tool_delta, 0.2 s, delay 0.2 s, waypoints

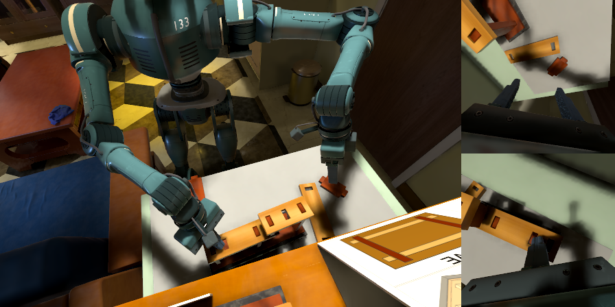R -70 568 115, 35 90 -25, -57 -1 -82, 0. L 247 502 289, 26 94 -22, 40 11 91, 72. Base. Camera 705, -6 82 57, 100 7 0

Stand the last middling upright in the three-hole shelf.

R496500509501499500500 L487549533504482526500 B500500500
